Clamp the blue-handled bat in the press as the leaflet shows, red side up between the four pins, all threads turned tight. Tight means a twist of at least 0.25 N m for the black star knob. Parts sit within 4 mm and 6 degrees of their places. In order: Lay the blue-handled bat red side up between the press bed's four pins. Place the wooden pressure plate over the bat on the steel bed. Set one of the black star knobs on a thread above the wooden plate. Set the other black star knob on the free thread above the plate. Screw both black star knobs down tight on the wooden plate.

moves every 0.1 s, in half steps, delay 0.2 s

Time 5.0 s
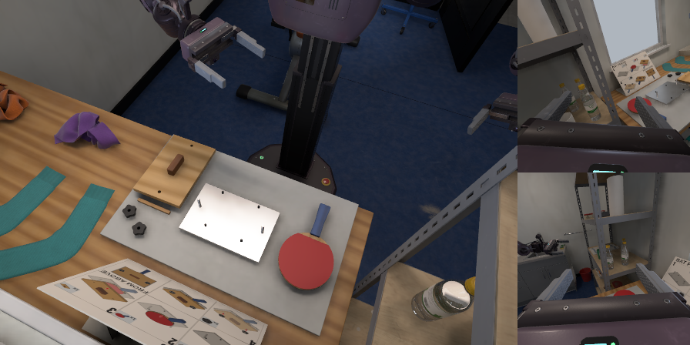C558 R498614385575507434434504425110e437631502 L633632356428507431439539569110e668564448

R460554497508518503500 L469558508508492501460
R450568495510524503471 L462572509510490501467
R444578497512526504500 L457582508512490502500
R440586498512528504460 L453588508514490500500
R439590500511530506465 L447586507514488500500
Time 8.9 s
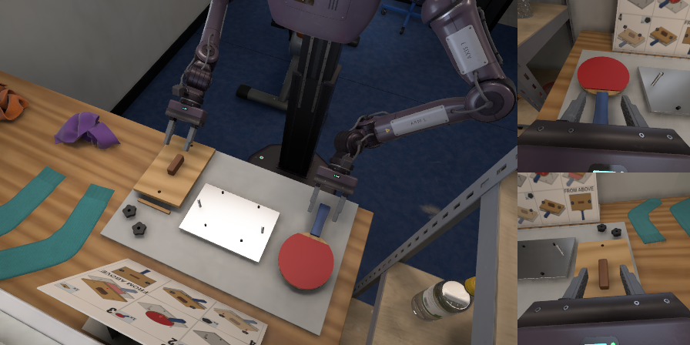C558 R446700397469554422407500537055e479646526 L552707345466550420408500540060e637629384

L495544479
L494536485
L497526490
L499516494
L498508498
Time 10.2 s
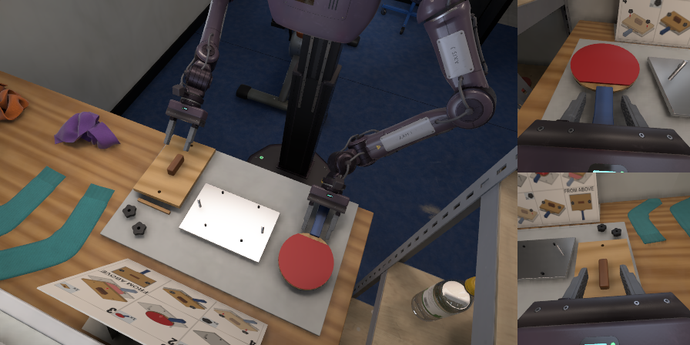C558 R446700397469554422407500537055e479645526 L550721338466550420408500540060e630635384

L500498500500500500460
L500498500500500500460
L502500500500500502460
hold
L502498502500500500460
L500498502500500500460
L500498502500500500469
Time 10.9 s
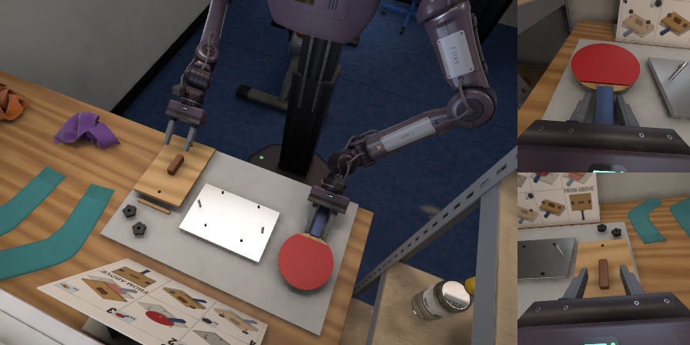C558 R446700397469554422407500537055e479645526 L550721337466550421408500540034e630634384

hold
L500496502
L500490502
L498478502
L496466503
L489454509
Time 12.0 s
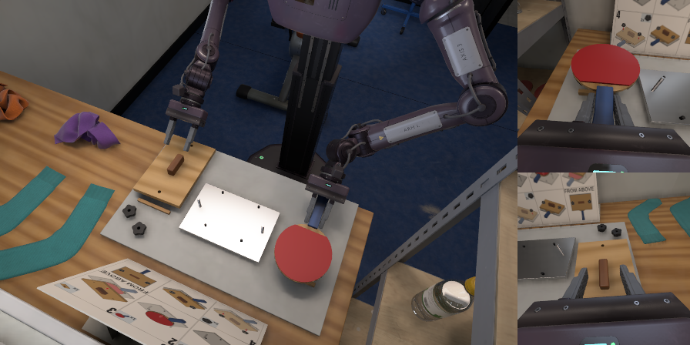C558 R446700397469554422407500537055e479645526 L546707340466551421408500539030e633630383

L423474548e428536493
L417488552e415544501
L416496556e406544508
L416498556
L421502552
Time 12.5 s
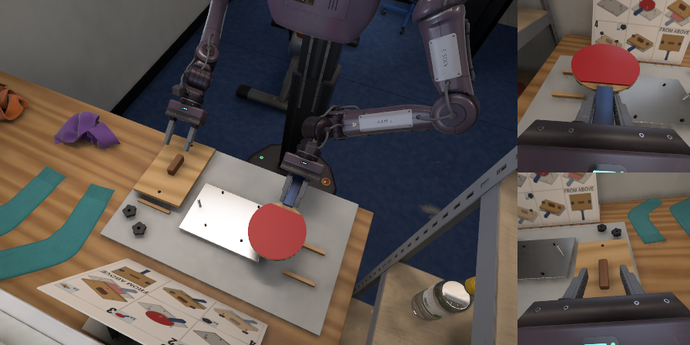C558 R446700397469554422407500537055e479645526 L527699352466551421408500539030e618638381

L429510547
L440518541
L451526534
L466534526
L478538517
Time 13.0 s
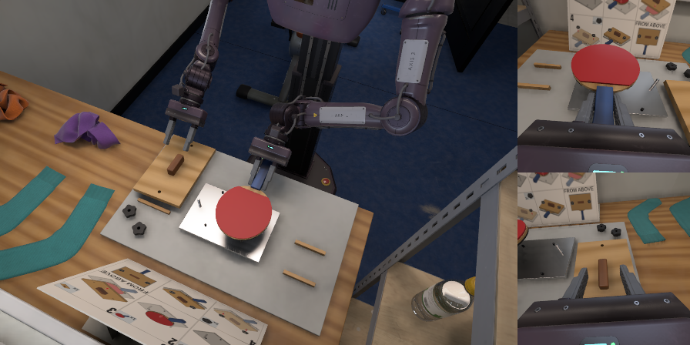C558 R446700397469554422407500537055e479645526 L506702365466550421408500539030e595647387

L486536512
L491530509
L495524507
L497514504
L502506502
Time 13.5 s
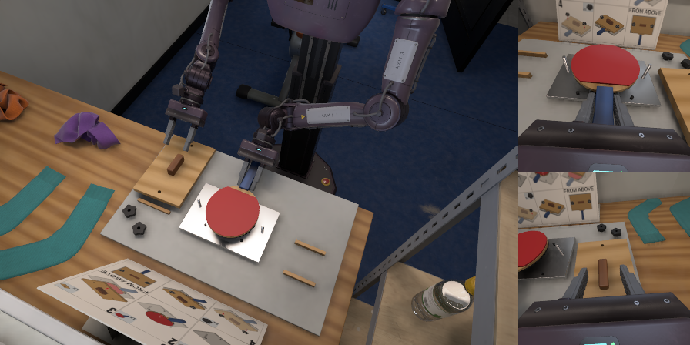C558 R446700397469554422407500537055e479645526 L499712370466550421408500539030e589652395

L502502502
hold
hold
hold
hold
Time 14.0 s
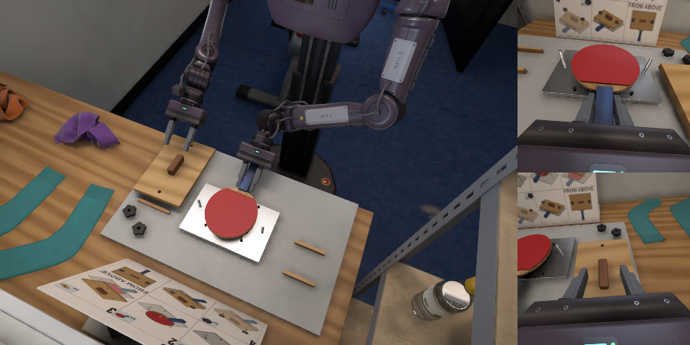C558 R446700397469554422407500537055e479645526 L498714370466551421408500540030e588653396

L504496501
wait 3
L504504503
L503510504498498502500
L503516504
L503518504498500500500
L504516503
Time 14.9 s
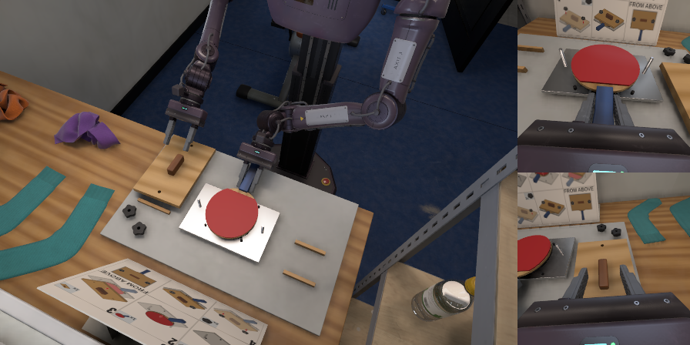C558 R446700397469554422407500537055e479645526 L499715370466550420408500539030e588653397

L502512502500500500529
L502506500
hold
hold
hold
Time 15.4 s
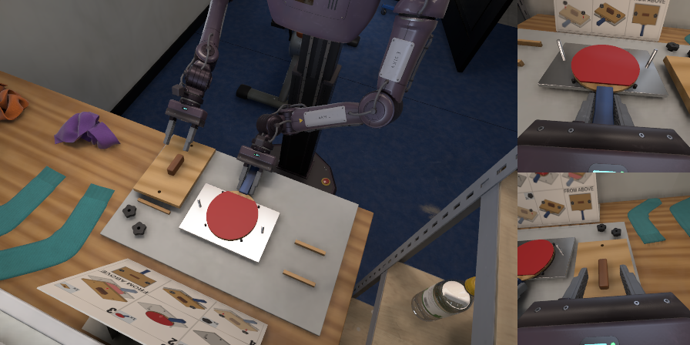C558 R446700397469554422407500537055e479645526 L499720371466550420408500539030e587654399

hold
hold
hold
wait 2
R501504496 L502494502
R501514492 L502486500
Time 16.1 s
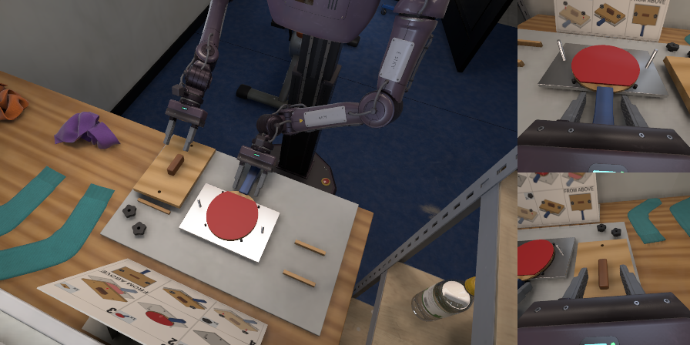C558 R446700397469554422407500537055e479645526 L499720371466550420408500539059e587654399

R498526484 L504476499
R497536477502502500500 L509468495
R495540473e491524462 L513454492500502500500
R497540473e478516465 L520444484e522476458
R497532479e482512471 L529442478502502500500
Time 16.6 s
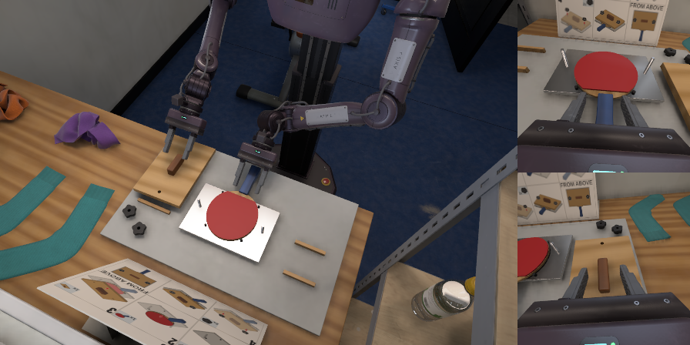C558 R445707392469555422407500537055e479649521 L500714370466550420408500539059e588653397

R498524488 L538444469502504498500
R499514494 L550452458502506498500
R500508498 L559462451502506498500
L566476446504506499500
L570486443504506499500
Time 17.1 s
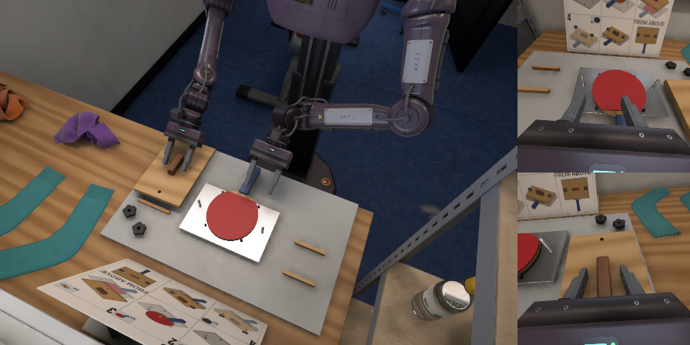C558 R443714388468554422407500537055e476652515 L509700361464552423410500543059e600645385

L573492439504508499500
L573496439504508499500
L575498439504508499500
L572498441504508499500
L566496444504506499500
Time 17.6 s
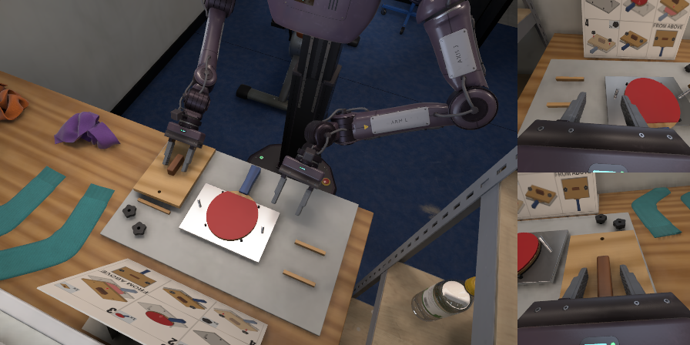C558 R444714388469555422407500537055e476652514 L528697344460556427413500548059e628633382

L561496450504506499500
L550498458504506499500
L538498469502504498500
L527498479
L518498488500502500500
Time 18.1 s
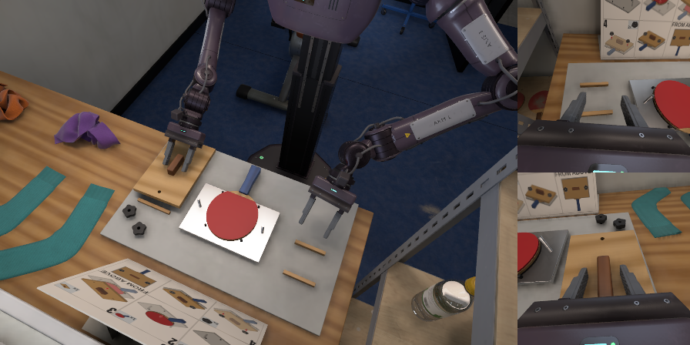C558 R444714388468555422407500537055e476652514 L544696330457559432415500553059e644621384

L507498495
hold
hold
hold
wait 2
L497498504
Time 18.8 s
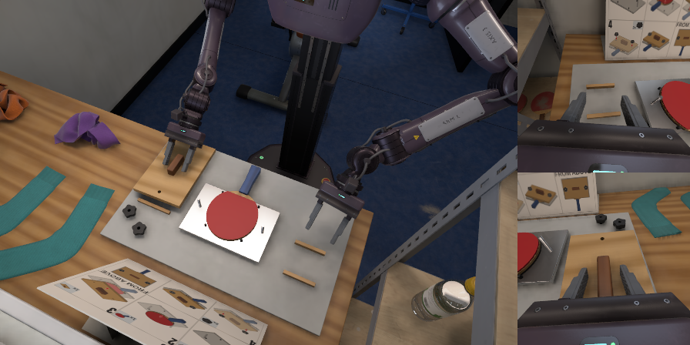C558 R444714388468555422407500537055e476652514 L547696327456559433416500554059e647618385

hold
hold
hold
R500498502500500502460
R500498502500500502460
R502500500500500500460
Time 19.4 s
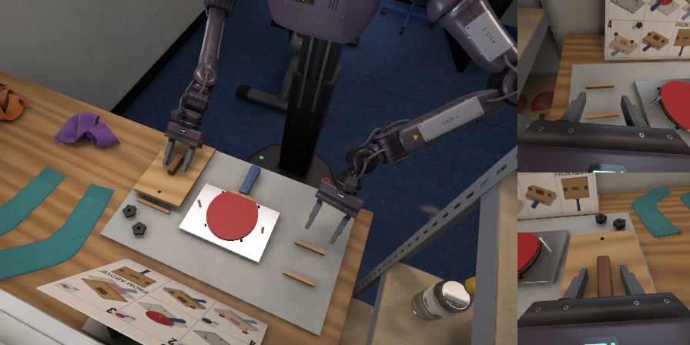C558 R444714388468555422407499537055e476652514 L547696327456559432416500554059e646618385

hold
R500498502
R500498502500500500460
R500498502500500500472
hold
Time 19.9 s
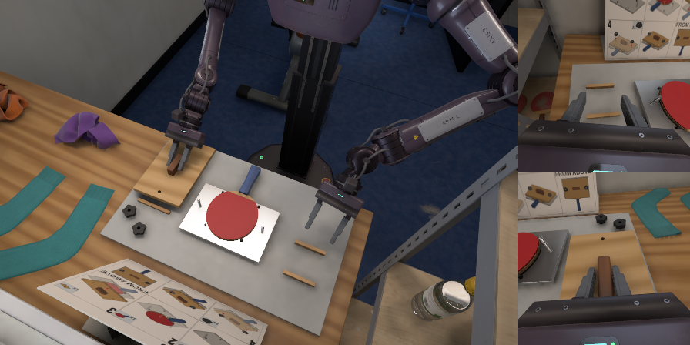C558 R444714388468555423407499537022e476652514 L547696327456559433416500554059e646618385

R500496502
R500490502
R502478500500498500500
R507462495498496500500
R514452488498490502500
R522446483500484502500
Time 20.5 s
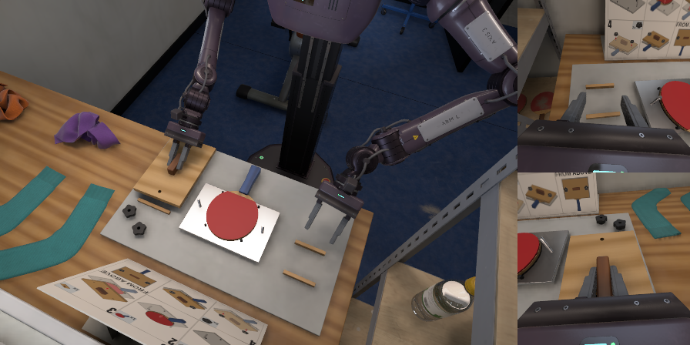C558 R444713388469555423407499537022e475652515 L547696327456559433416500554059e646618385

R527444477500480500500e474492495
R532448472500474500500
R537458466500470502500
R539472465502466502500
R541482467502464500500
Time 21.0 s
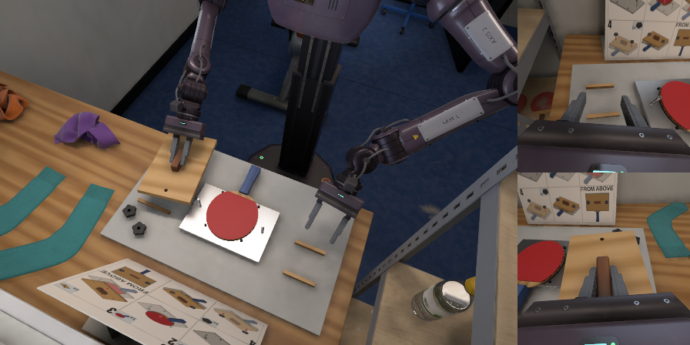C558 R450699382482555419402499521022e468649515 L547696327456559432416500554059e646618385

R540492469500462500500
R540496469500462500500
R540496471502462500500e471504446
R538496471502462500500
R540498471502462500500
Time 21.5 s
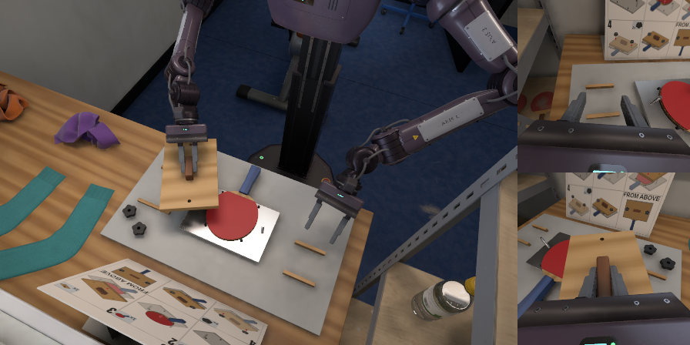C558 R461696372510556418401498487022e457648505 L547696327456559433416500554059e646618385

R538496471500464502500
R538496471500464502500
R538496473502462500500
R538496473502462500500
R538496473502464502500
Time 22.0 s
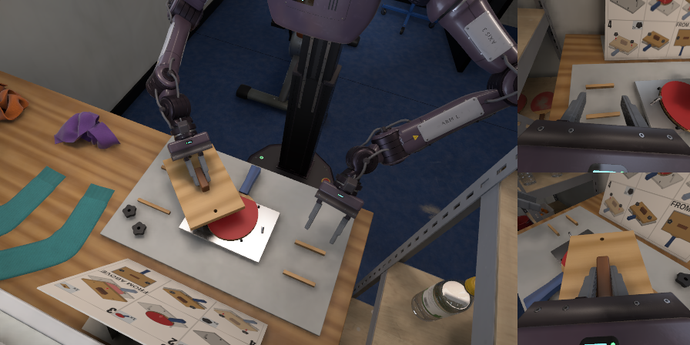C558 R471696363537558428412498453022e450648489 L547696327456559432416500554059e647618385

R538496475502464502500
R538496475502464500500
R535498476502464500500
R533500476500468500500
R531500478500472500500e503464416
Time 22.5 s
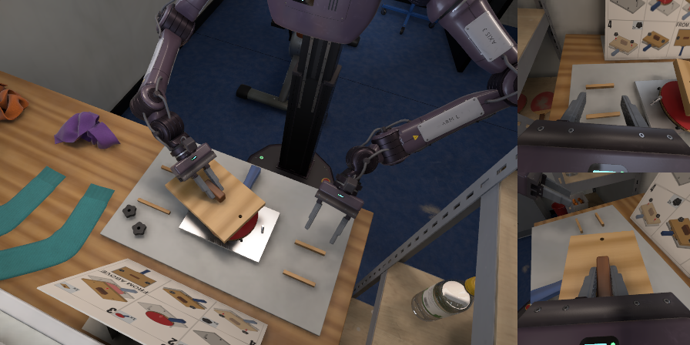C558 R482696355560560447434499425022e447645466 L547696327456559432416500554059e647618385

R526502483502476502500e502460424
R520504484500482502500e509466433
R515506490500486500500e515474446
R511504491500492500500e514480457
R509502495500496500500e510484471
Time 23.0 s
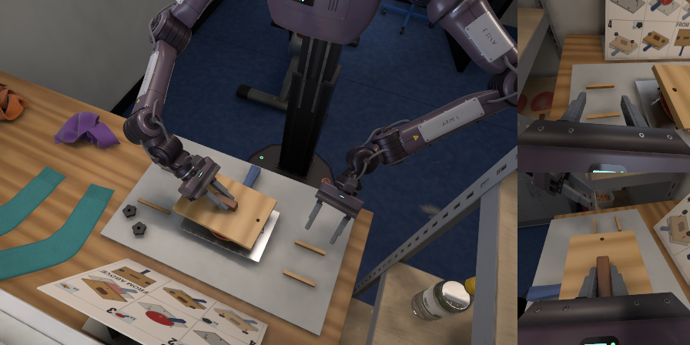C558 R490698348571561464456499410022e448636445 L547696327456559433416500554059e647618385

R504500499500498500500e507488479
Re504492484
hold
R499496504
hold
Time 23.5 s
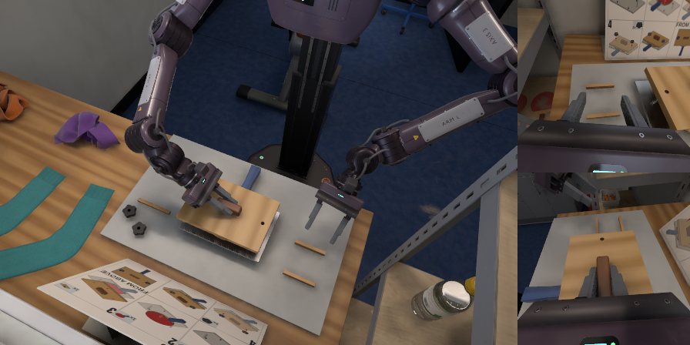C558 R492699346573561468460500408022e450633439 L547696327456559433416500554059e647618385

hold
hold
hold
R501496506
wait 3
R499496504500498500500
R501500504
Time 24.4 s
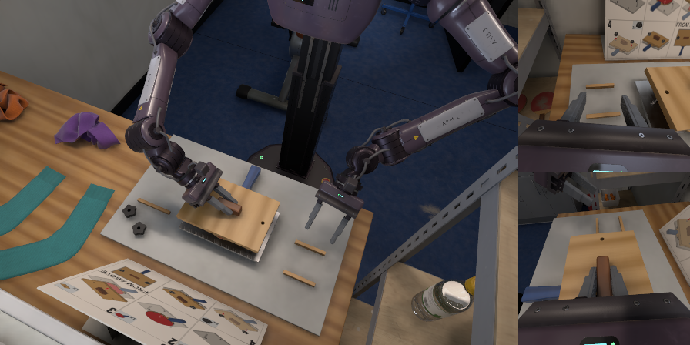C558 R492699347572561468460500408022e450634440 L547696327456559433416500554059e647618385

R503504504
R503506504
R501506504
R499508504
R499508504
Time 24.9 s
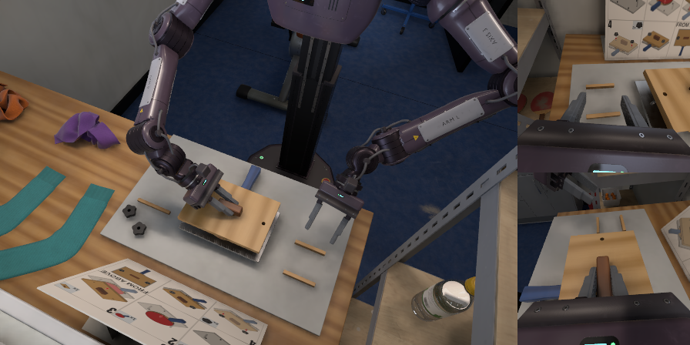C558 R492701347573561469461500408022e450633439 L547696327456559433416500554059e647618385

R499506504
R499506504
R499506504
R501508504
R501508504
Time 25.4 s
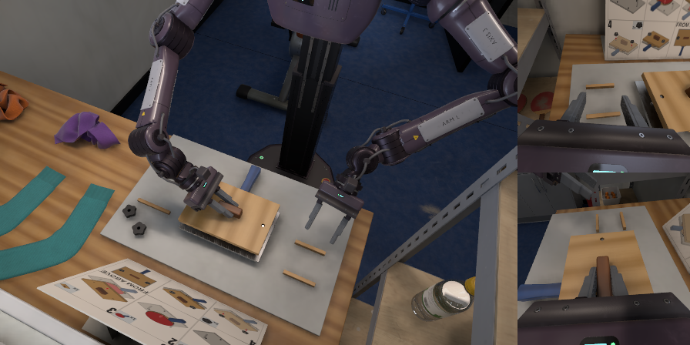C558 R492704347573561469461500408022e451633438 L547696327456559433416500554059e647618385

R499506504
R499506504
R499506504
R499508504
R497508504
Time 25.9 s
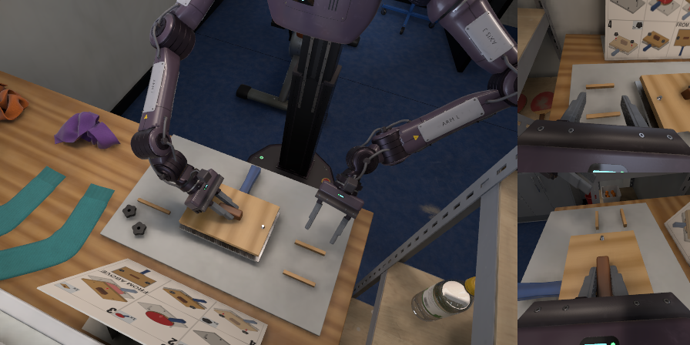C558 R492707347573561469461500408022e452632436 L547696327456559433416500554059e647618385

R499504504
hold
hold
R501498504500500500533
hold
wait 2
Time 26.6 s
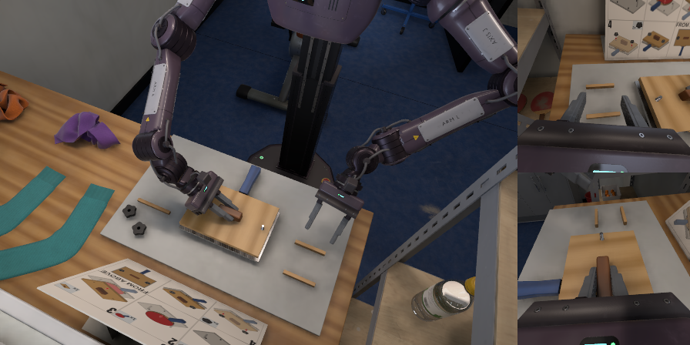C558 R492709347573561469461500408022e453632435 L547696327456559433416500554059e647618385

hold
hold
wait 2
R499496504
R499490504
R497484504e485488504
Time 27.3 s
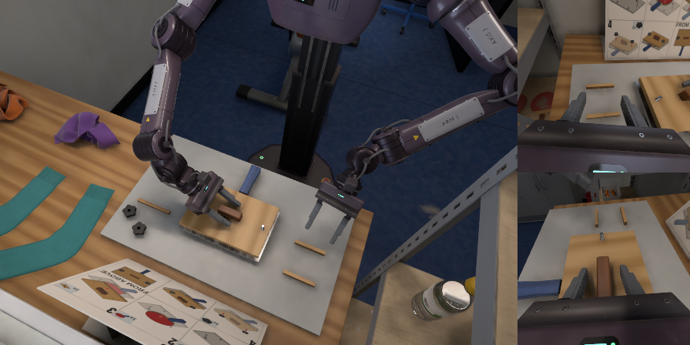C558 R492709347573561469461500408055e453632435 L547696327456559433416500554059e647618385

R493478505500502500500e476484511
R483470504500508500500e471488520
R471468502498514500500e468492528
R462470501498518500500e469498536 L499500504
R453474502498524498500e472504541
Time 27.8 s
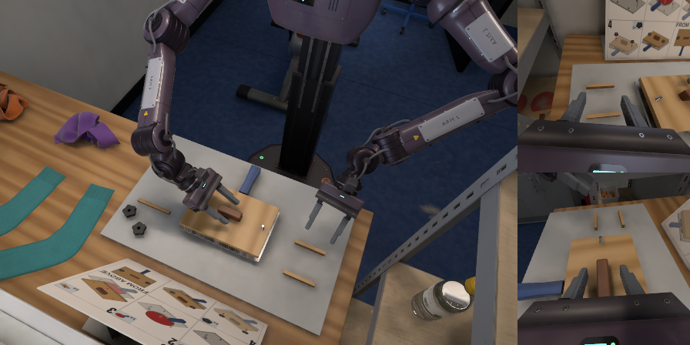C558 R490705346572561467458500409055e447630439 L547696327456559432416500554059e647618385

R444478499498528498500e478508546
R438486498498532500500
R436492498498534500500
R436496500496536497500
R436498498496536497500
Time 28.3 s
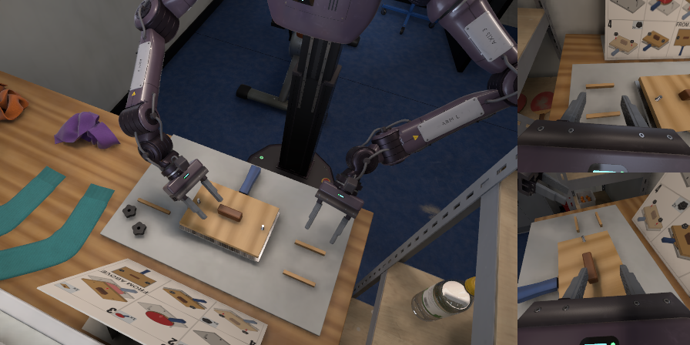C558 R477699346562560450438499422055e439631452 L547697327456559433416500554059e647618385

R438498498498536498500
R438498498498536500500
R437498500496536499500
R437498500496536499500
R437498500498536498500
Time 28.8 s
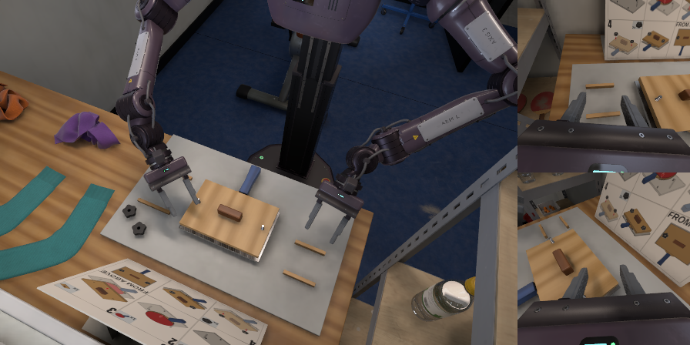C558 R459698345542558431415499447055e437634465 L547696327456559433416500554059e647618385

R433500501498536498500
R433504501496536499500
R435512502498534500500
R439516502498532500500
R445518501498528500500
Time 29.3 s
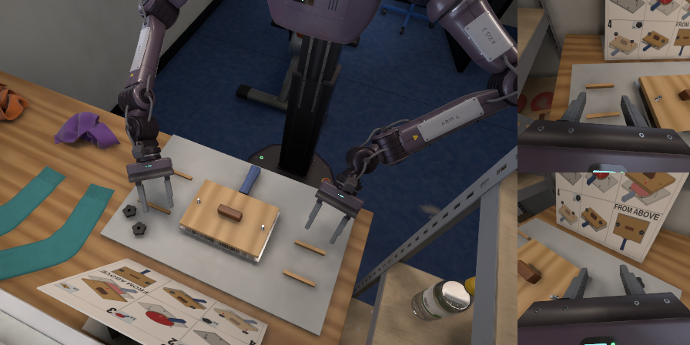C558 R441699345517556419402499478055e437636473 L547696327456559432416500554059e647618385

R453520502498522500500
R464518501498516500500
R475516503500512500500
R488508502
R496502503
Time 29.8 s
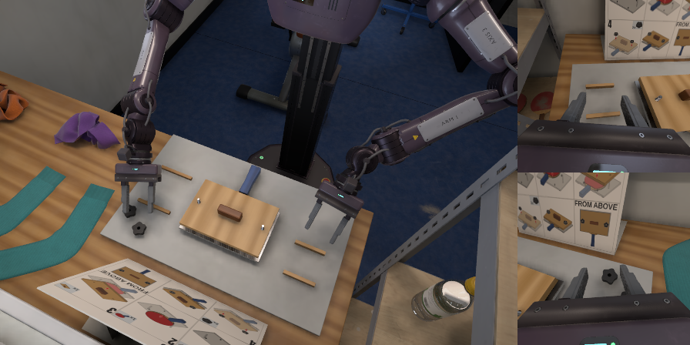C558 R426704345498555416400500502055e439639473 L547696327456559432416500554059e647618385

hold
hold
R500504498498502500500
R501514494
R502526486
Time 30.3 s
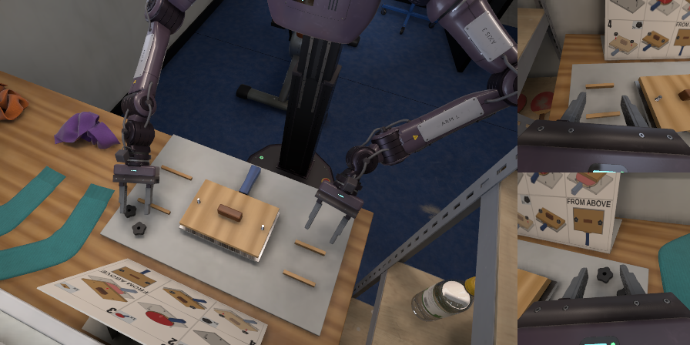C558 R424706345496555417400500504055e440639473 L547696327456559432416500554059e647618385

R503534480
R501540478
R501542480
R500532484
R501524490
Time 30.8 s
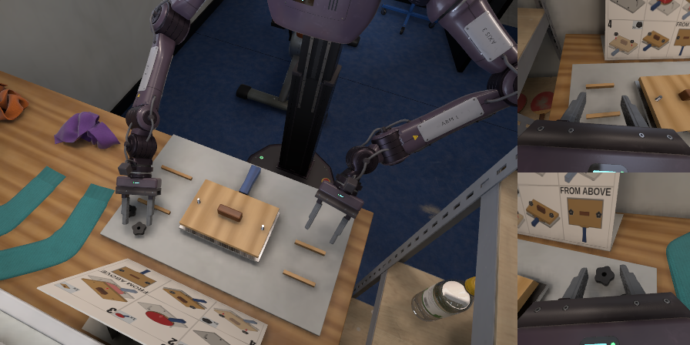C558 R424715340496554416400500505055e444642465 L547696327456559432416500554059e647618385

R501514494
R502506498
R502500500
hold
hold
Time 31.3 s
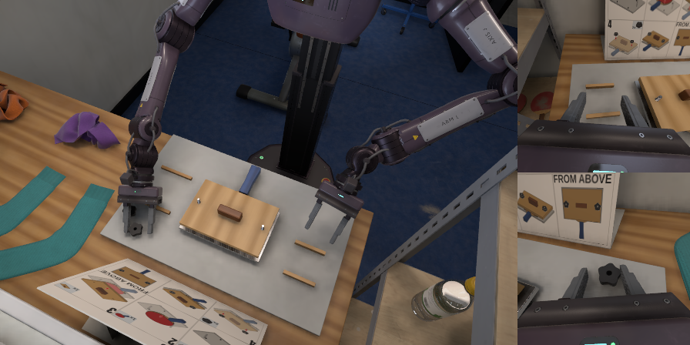C558 R424720337496554416400500505055e448643458 L547696327456559432416500554059e647618385

R492498499498502502500
R484498498498502502460
R488498498500502500460
R498498502500500500460
R502496502500500500460
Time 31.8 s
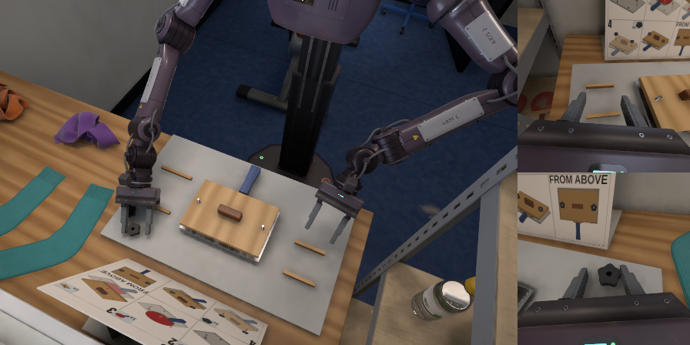C558 R422721336494554416400499506055e449643457 L547696327456559432416500554059e647618385

R499496504500500500462
hold
hold
R502492502
R502484502
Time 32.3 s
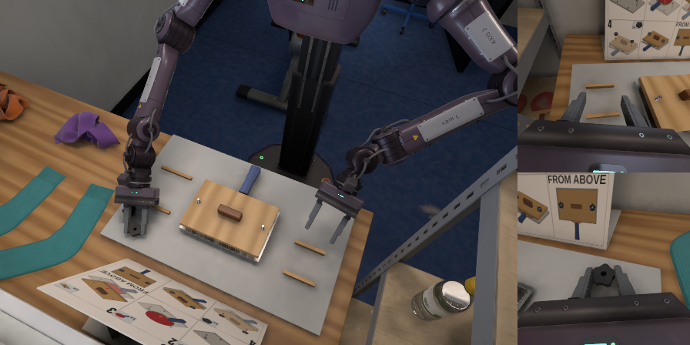C558 R422721336495554416400500506036e448643456 L547696327456559432416500554059e647618385

R506472503
R510460503
R518448502500498500500e487496524
R526438501500496500500
R542436502500494500500
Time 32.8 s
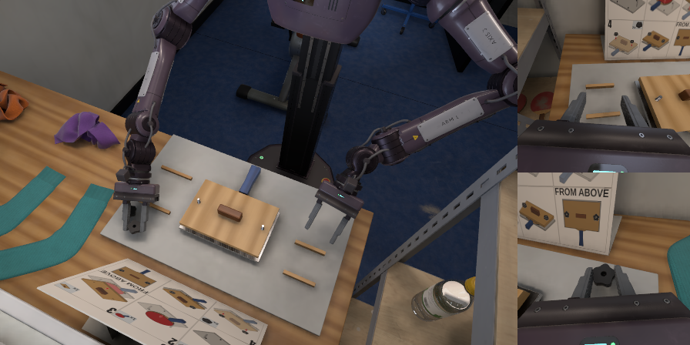C558 R423714336494554416400499506036e446642460 L547696327456559433416500554059e647618385

R556442501500494500500
R570452501500492500500
R583464501498492500500
R595478502498492500500
R603490501500492500500
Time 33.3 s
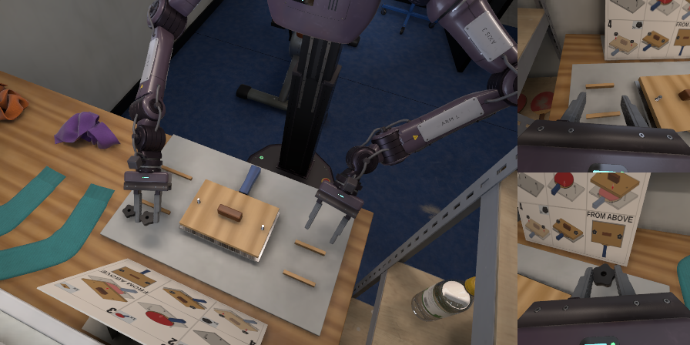C558 R438699336499554416400499500036e442641468 L547696327456559432416500554059e647618385

R605496502500490500500
R605498502500490500500e527522491
R607500502500490498500
R607498502500492498500
R605498502500492500500
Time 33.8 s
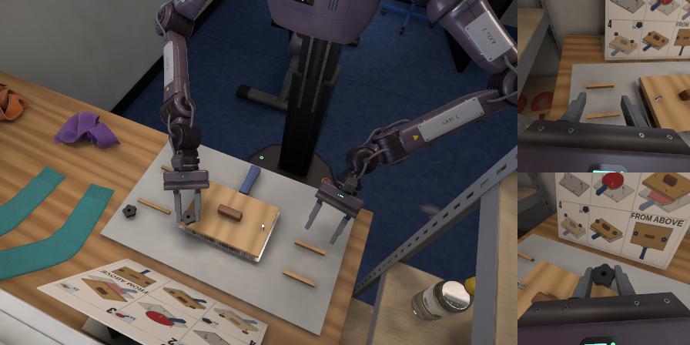C558 R466697336506554416400499492036e446644469 L547696327456559432416500554059e647618385

R604498504500490500500
R600500503498490500500
R595502502498492500500
R584506503500492500500
R572508503500492500500e533516482
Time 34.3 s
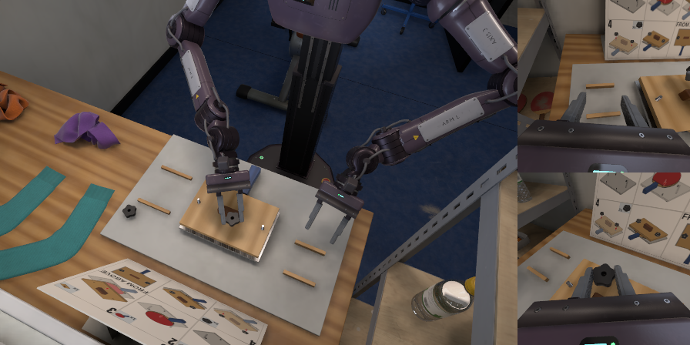C558 R495697335514554417401500483036e453649465 L547696327456559433416500554059e646618385

R554512503500494500500
R542514503500496500500
R528512504500496500500
R516510502
R508508503
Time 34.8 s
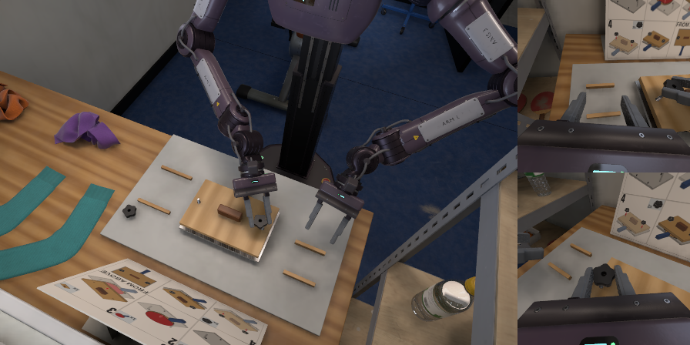C558 R511701335518554418402499478036e461653461 L547697327456559433416500554059e647618385

R504504503
R501502504
hold
hold
R500498502
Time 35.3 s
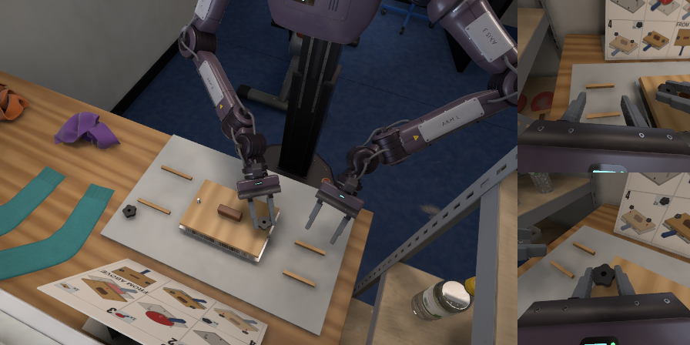C558 R513703335519554418403500477036e463654460 L547696327456559433416500554059e647618385

hold
R497500504
R497502504
R497506504
R497508504
R497510504
R499510504
R499510504
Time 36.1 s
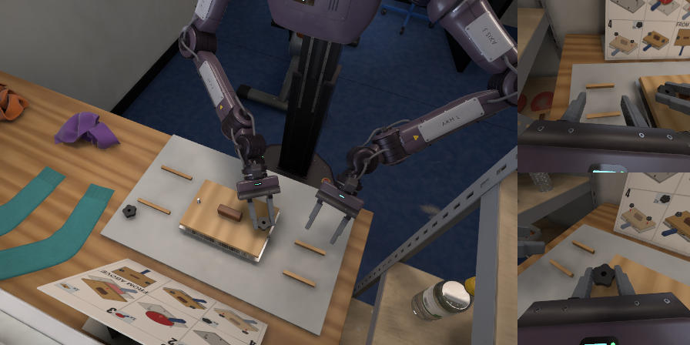C558 R513704335519554418403500477036e463654460 L547696327456559433416500554059e647618385

R499508504
R499510504
R500510502
hold
hold
